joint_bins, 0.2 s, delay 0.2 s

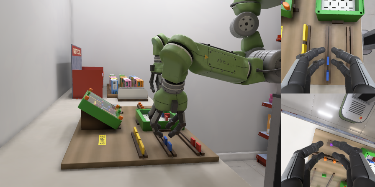R joints 20 -23 97 40 120 148 -10, 460 -334 115, 0 0 -100, -34 94 0, 23, tips 18 -20 147, 18 19 146, -18 19 147, -18 -19 147. L joints 12 6 67 30 76 -135 44, 565 194 65, 0 -42 -91, -100 1 0, 15, tips 18 15 147, 18 -15 147, -18 -16 147, -18 16 147. Torso joints 742. Base. Camera 749 858 277, -16 -98 -15, -99 16 2

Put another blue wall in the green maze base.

128 128 128 128 128 128 128 47 128 128 128 128 128 128 128 128 128 128 128 128 128 128 126 129 126 130 126 28 128 127 128 128 129 128 128 129 128 128 127 128 128 128 128 128
